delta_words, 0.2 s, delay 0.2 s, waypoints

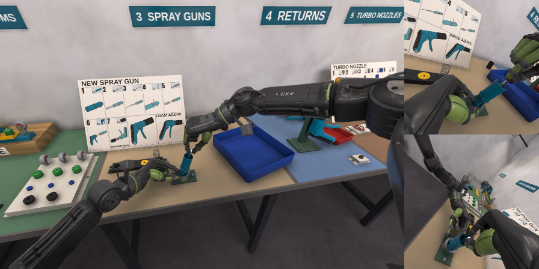R -34 367 430, -30 95 4, -95 -29 -13, 0, tips 15 38 124, 16 55 125, 7 45 63, -10 43 56, -22 41 51. L -90 461 415, 87 45 19, 20 1 -98, 4, tips 15 -33 124, 16 -60 126, 7 -43 75, -10 -40 66, -21 -39 60. Base. Head -11 35. Camera 1283, 0 58 81, 100 0 0

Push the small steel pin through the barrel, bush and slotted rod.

R right 1 down 1 away 1 ccw 1 open 1t501508498i501491497m500499500r500500500l500500500 L right 2 up 2 tipaway 0 close 1t500500500i499499500m500500500r500500499l500500501 B500500500 E504502
